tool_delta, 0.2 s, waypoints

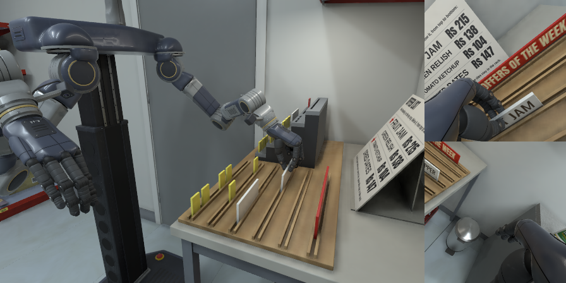R -259 203 383, 0 100 0, 88 0 -47, 96, tips 15 -12 123, 21 106 124, 4 106 125, -13 107 122, -28 104 102. L 231 310 722, 7 100 -3, -87 7 48, 4, tips 15 -37 125, 25 -56 126, 6 -56 126, -10 -40 66, -21 -39 59. Base. Camera 378, -1 29 96, 100 3 0

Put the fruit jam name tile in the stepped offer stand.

R500500500500500500500 L500500500500500500496t501494498i499501499m500503498r500500499l500500500 B500500500
